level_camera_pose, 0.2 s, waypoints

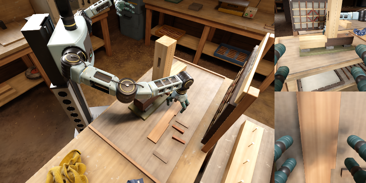R 237 757 558, 0 100 0, 79 0 -61, 73, tips 19 -45 131, 19 45 131, -19 45 131, -19 -45 131. L -80 458 1215, 52 13 -84, -85 -3 -53, 95, tips 19 56 131, 19 -55 131, -19 -55 131, -19 55 131. Base. Camera 807, 0 75 66, 100 0 0
R559689389500600500579500439073t500500500i500500500m500500500r500500500 L480614554552513416415497447095t500500500i500500500m500500500r500500500 B500500500

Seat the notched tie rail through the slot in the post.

R559694389500600500579500439068t500505500i500495500m500495500r500505500 L480614554552513416415497447096m500499500
